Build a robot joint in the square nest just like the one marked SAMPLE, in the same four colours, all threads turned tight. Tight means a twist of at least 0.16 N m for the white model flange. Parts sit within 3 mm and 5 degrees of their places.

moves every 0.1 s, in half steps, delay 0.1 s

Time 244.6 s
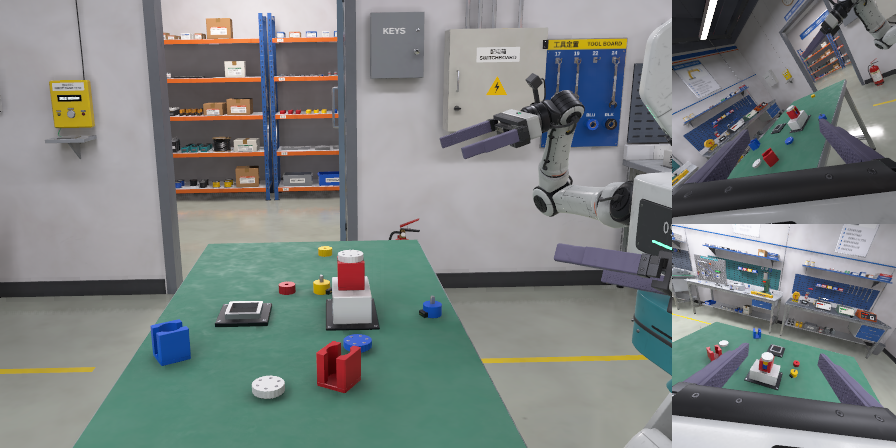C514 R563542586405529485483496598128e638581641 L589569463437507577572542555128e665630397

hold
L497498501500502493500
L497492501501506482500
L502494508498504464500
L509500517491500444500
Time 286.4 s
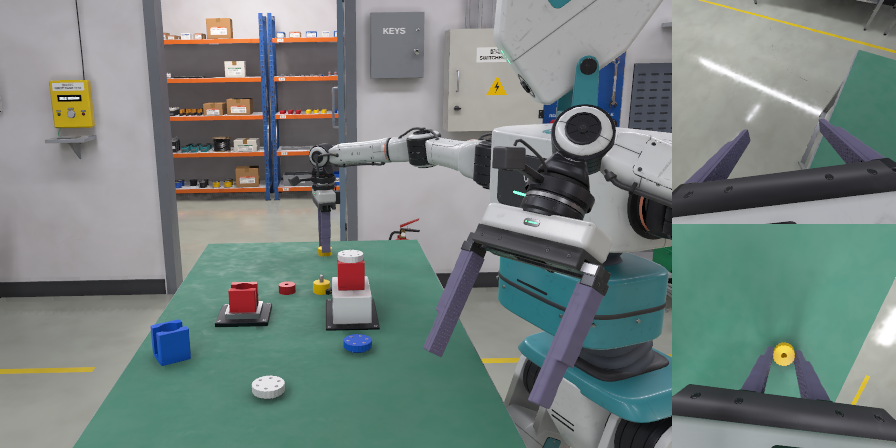C514 R491625678500600500482500598039e556549641 L537575391456584468441500581128e628544378

hold
hold
hold
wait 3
R500482500
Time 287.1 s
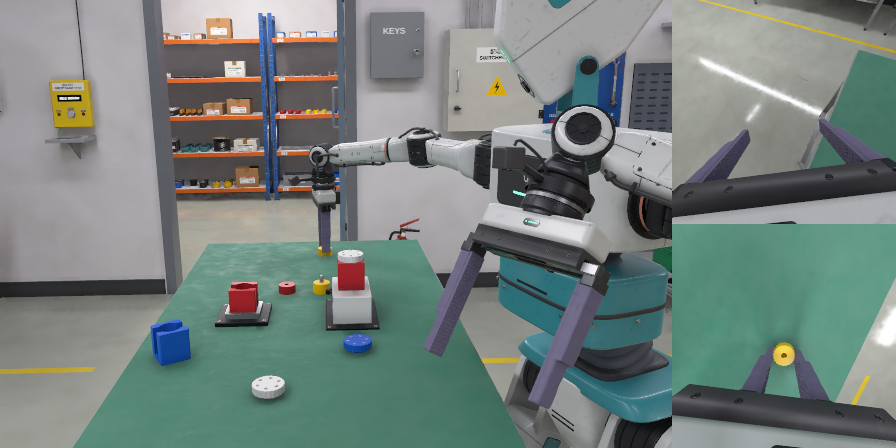C514 R491625678500600500482500598038e556549641 L537575391456584468441500581128e628544378

R499460495500502500500
R493438480500510500500e508504502
R487426462503518499500e503504502
R479430441503528499500
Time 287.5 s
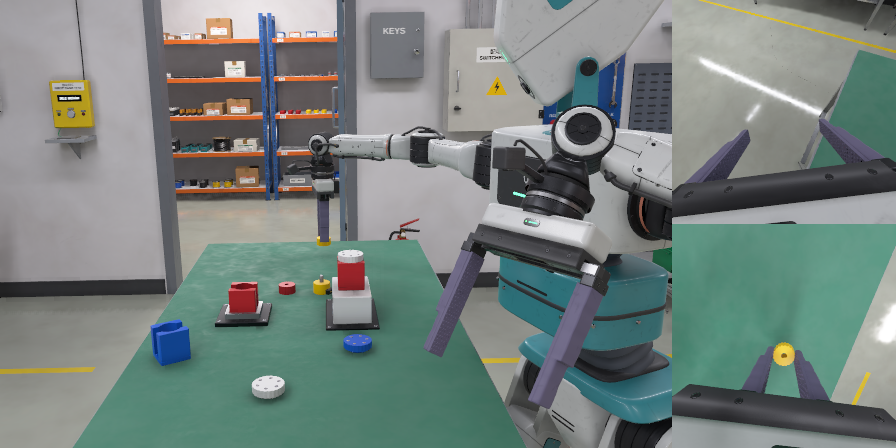C514 R489615675499600500488500599038e557549642 L537575391457584468441500581128e628545378

R473442424501538498500
R470458413501544498500
R467470409503546499500
R467478409503546499500
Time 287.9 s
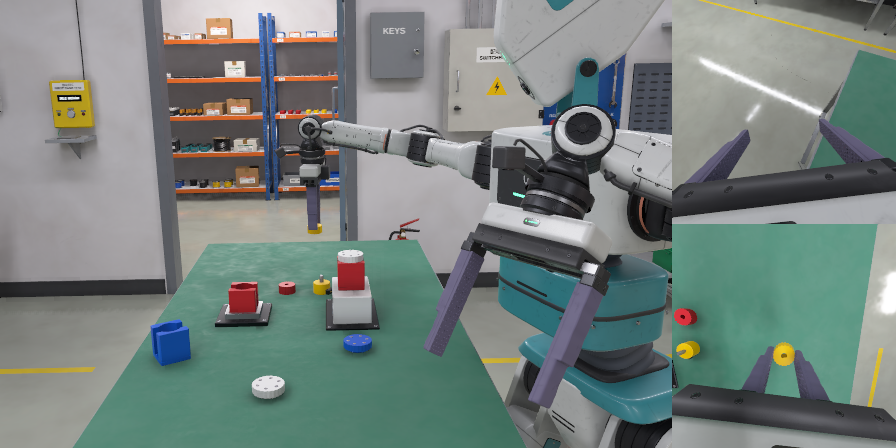C514 R483603658500600503517497599038e556549641 L537575391457584468441500581128e628545378

R468484407502546501500
R468488407502546501500
R468492407502546501500
R468496407502548501500e462486478
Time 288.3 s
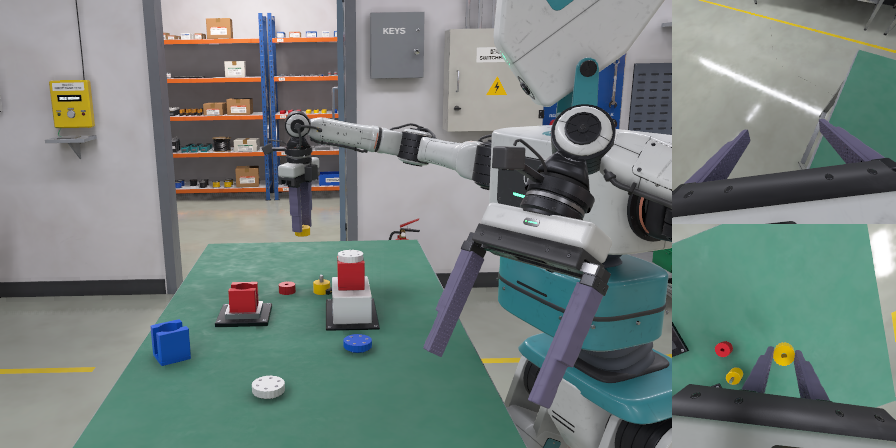C514 R476599637501600505550495587038e550548639 L537575391457584468441500581128e628545378

R467496409503548502500e459482476 Le504494500
R466498408502546504500e454484471
R467500406502546504500e455488467
R468500407503548502500
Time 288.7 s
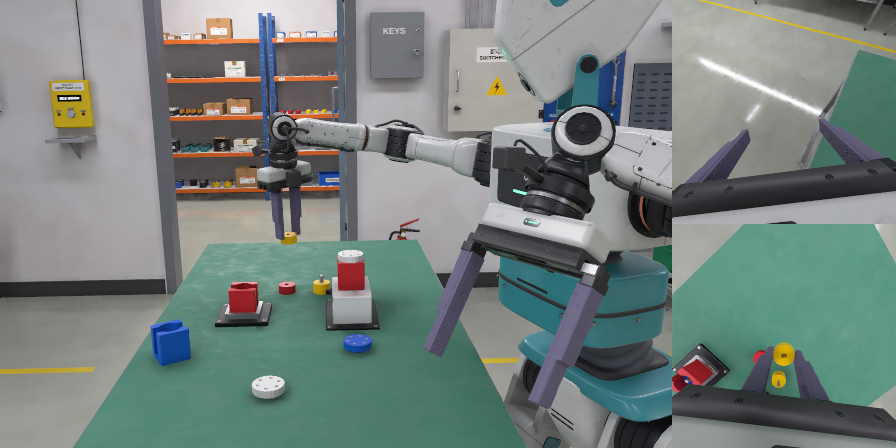C514 R469599617502600507577494563038e540545633 L537575391457584468441500581128e628544378

R467498409503548502500
R467502409502548504500
R468504407504546505500
R468504407504546505500
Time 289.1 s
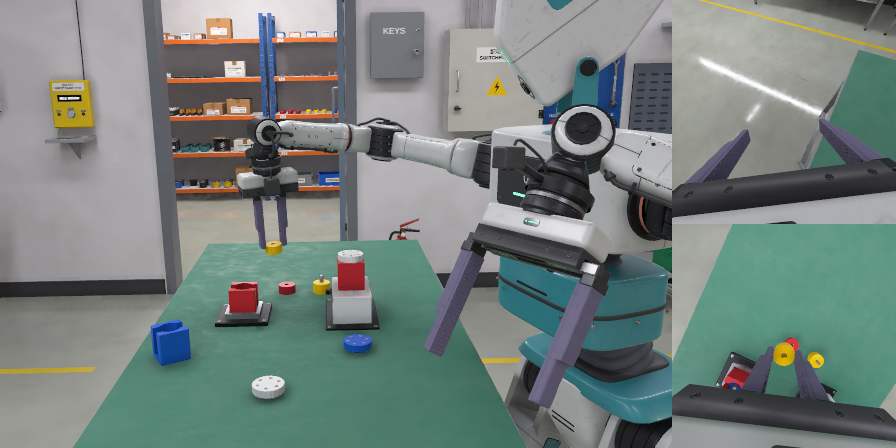C514 R462599597503600509595494531038e529542623 L537575391456584468441500581128e628545378

R467504406504546505500
R467504409503546506500
R468508412503546506500
R471512418502542504500
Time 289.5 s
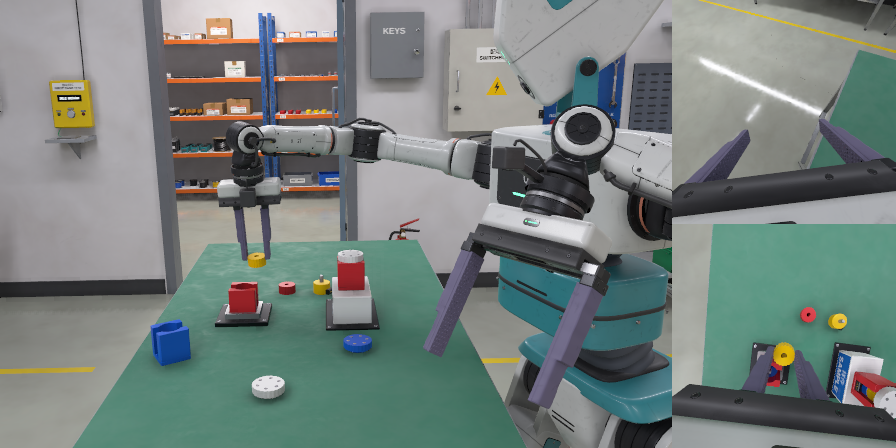C514 R455600576503599512600497496038e517541609 L537575391457584468441500581128e628545378

R476516430502536504500
R483518453502524504500
R492518479501512503500
R497514494
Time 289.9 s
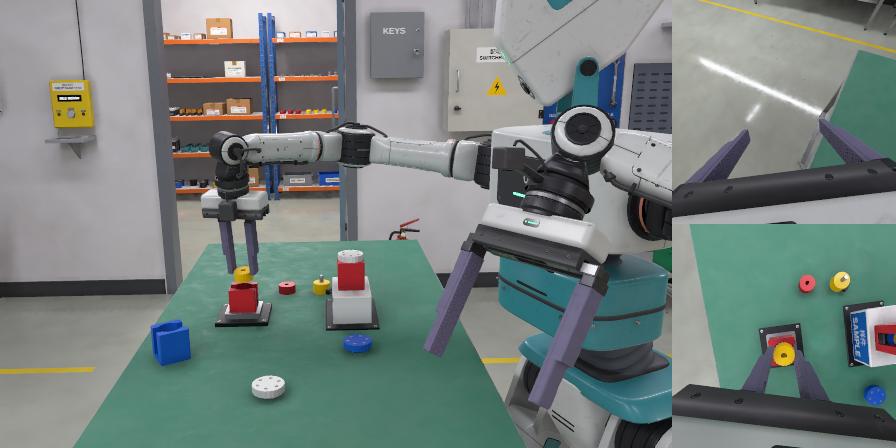C514 R450604563504599513596500473038e511542595 L537575391457584468441500581128e628545378

hold
R500502500
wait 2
R500500500
hold
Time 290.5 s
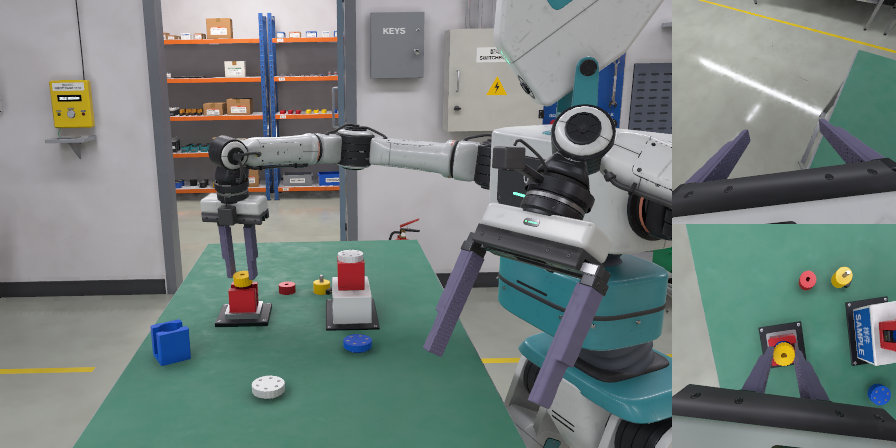C514 R450606563504599513596500473038e510542595 L537575391456584468441500581128e628545378

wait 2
R500502500500498500500
R501504503500496500500
R500506504500496500500
R499508502
R500506500
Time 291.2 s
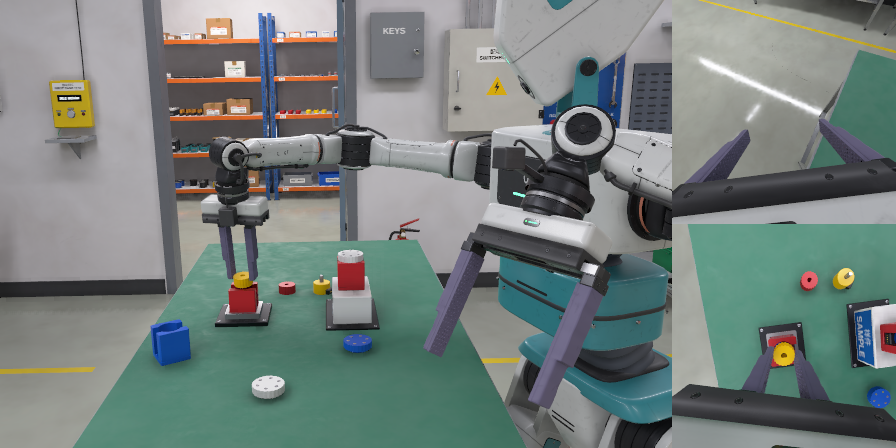C514 R450606563503599513597500474038e510543595 L537575391456584468441500581128e628545378

R499504497
R499504497499500502500
R501506498
R500506500495500501500
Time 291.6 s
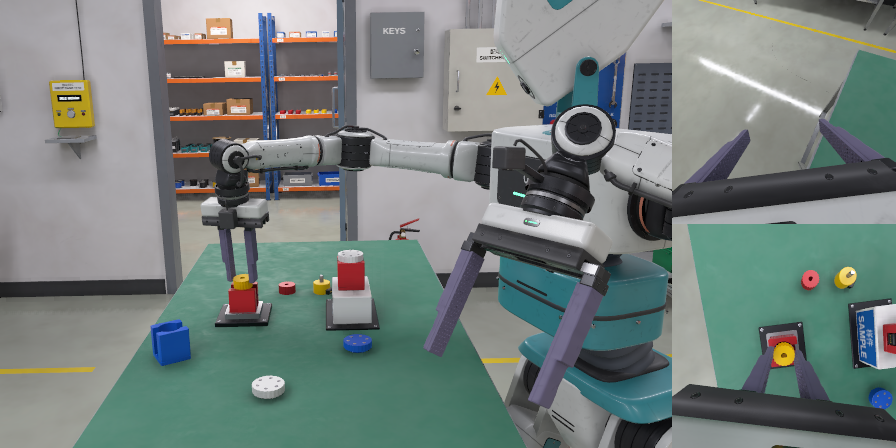C514 R450608563503599513597500475038e510543595 L537575391456584468441500581128e628545378

R501506503487500502500
R501506503484500504500
R502506501484500504500
R500506500489500503500
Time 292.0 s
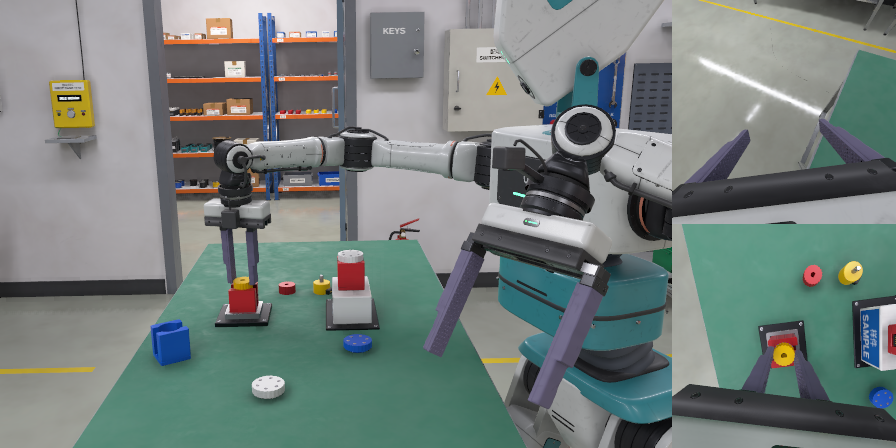C514 R450609563501600505597501475038e512545600 L537575391456584468441500581128e628545378

R500510500
R500508500
hold
hold
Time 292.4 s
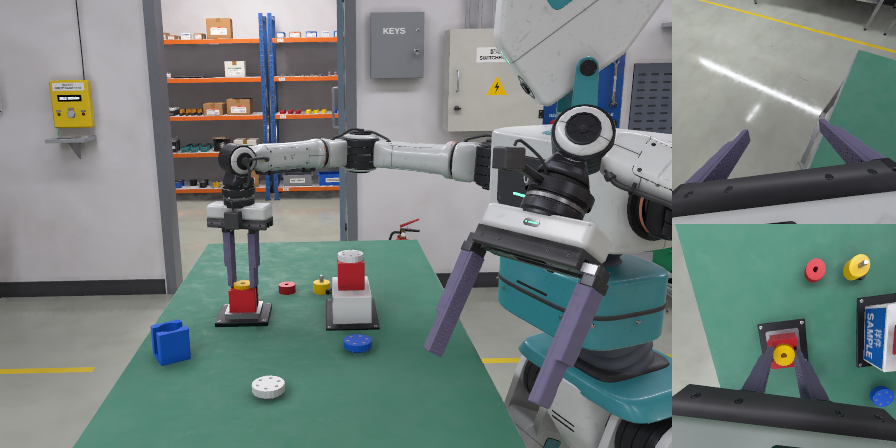C514 R450611563499600500597501475038e514546603 L537575391456584468441500581128e628545378

R500500500500500500538
hold
hold
hold
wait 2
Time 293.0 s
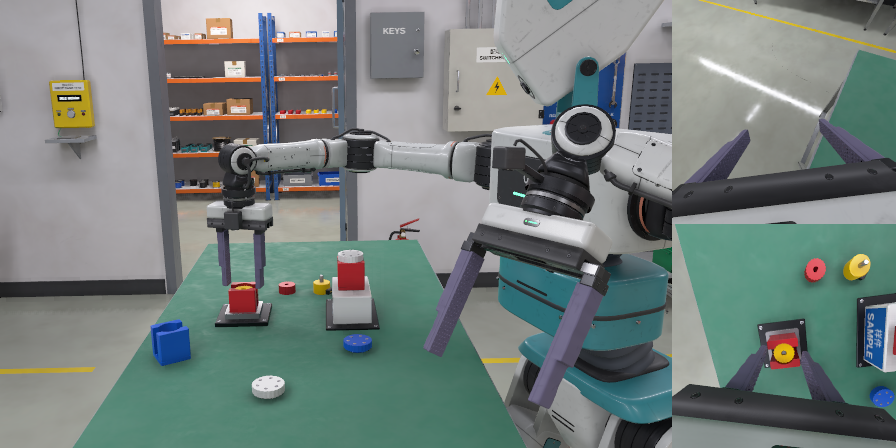C514 R450611563499600500597501475075e514546603 L537575391456584468441500581128e628545378

hold
hold
R500486500500498500500
R500472496499496502510
R500470484495486516500
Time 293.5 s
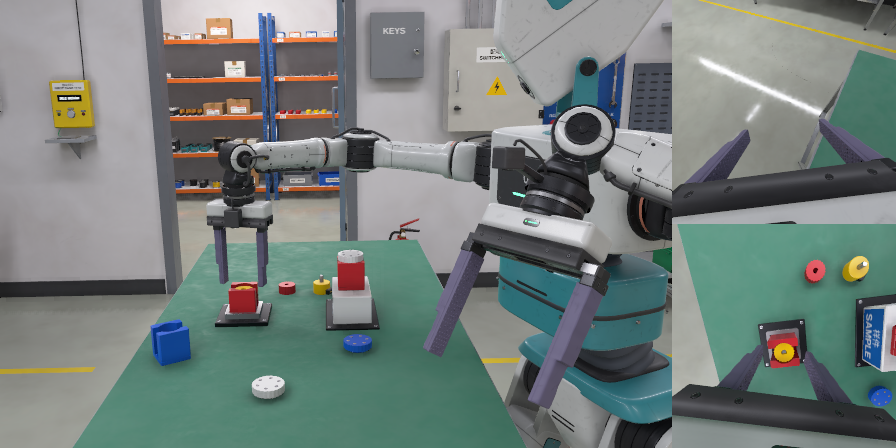C514 R450609563499600500597501476076e514545603 L537575391456584468441500581128e628545378

R499474469492476530500
R499478453491464539500
R502480441493454544500e534498550
R506484434499448546500
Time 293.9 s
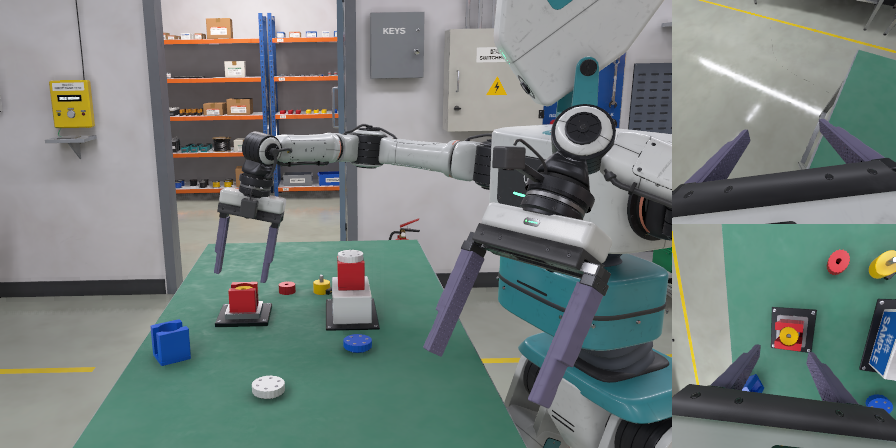C514 R450603555476597492597524497086e518545611 L537575391456584468441500581128e628545378

R508486431505448542500
R510490427511448537500
R513492426516446532500
R516494426522446526500
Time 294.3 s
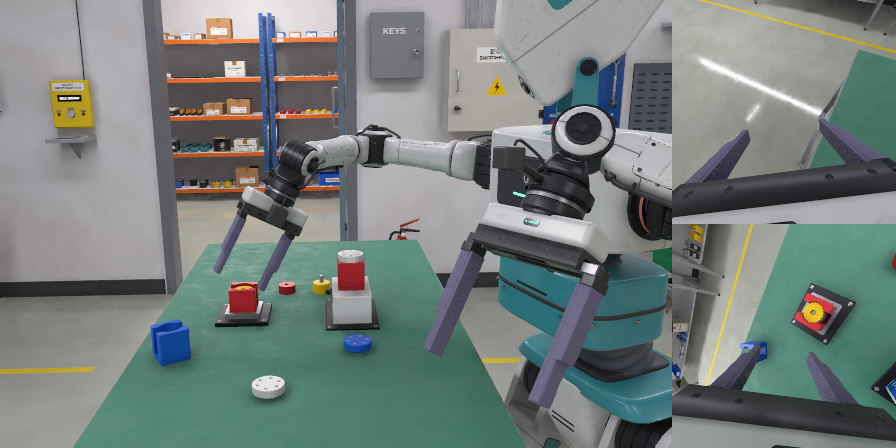C514 R452600539452586483578551536086e522545616 L537575391457584468441500581128e628545378

R517496427527448525500
R517498427529448522500e472488456
R517498427532448516500e471484451
R520500426534448513500e471482443
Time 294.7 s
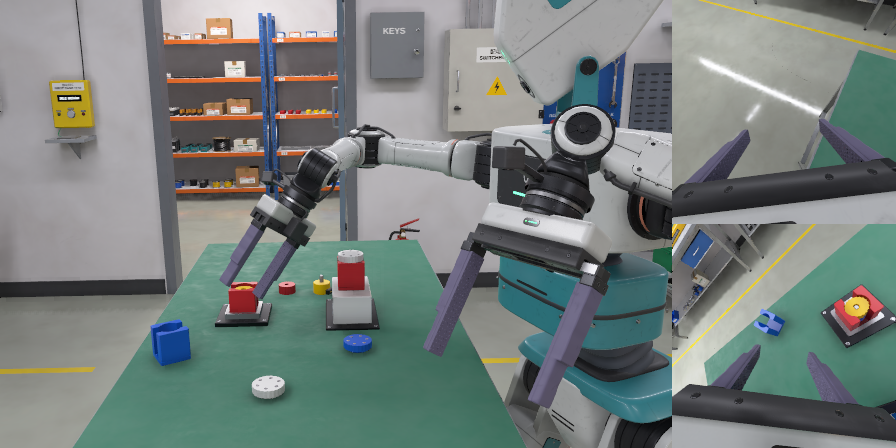C514 R455599523445581479546550573086e517544610 L537575391456584468441500581128e628545378

R522502427534448509500
R521504429535448504500
R522508430537448501500
R524514431535448495500
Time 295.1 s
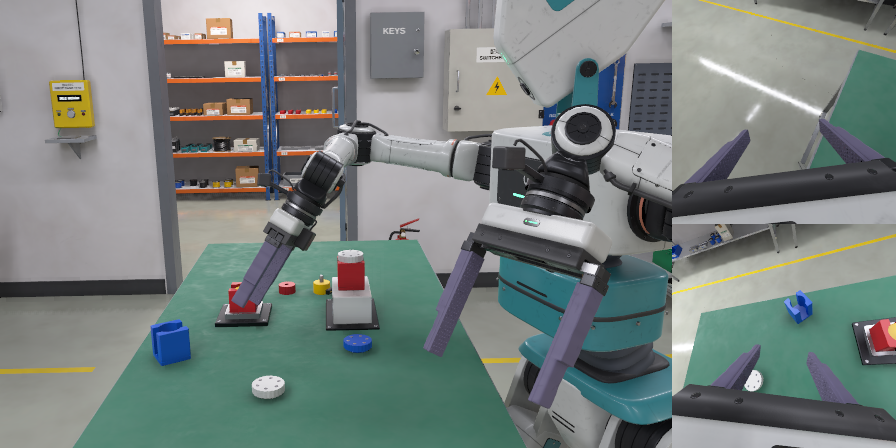C514 R460600507449584480509528595086e511540596 L537575391457584468441500581128e628545378

R523516432535448488500
R524520435533448482500
R526524439532448477500
R526534443530450469500
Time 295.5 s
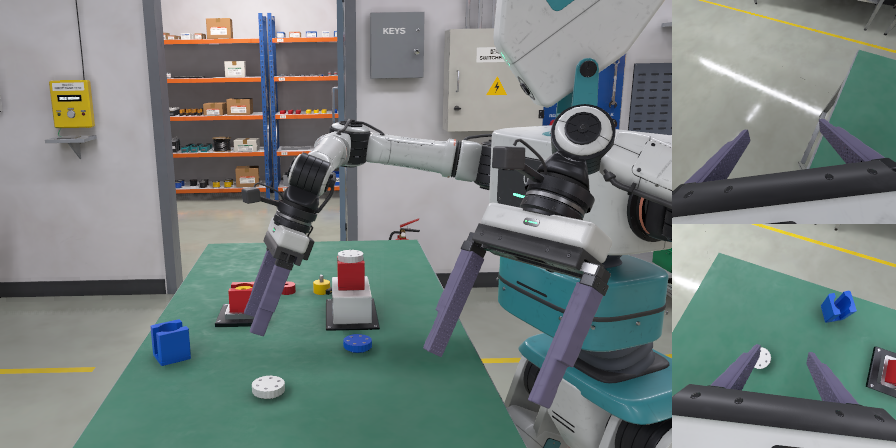C514 R465604492465593487472503596086e507538577 L537575391457584468441500581128e628545378

R525542450527454462500
R523550460521462464500
R519554472515470470500
R509546484507482483500
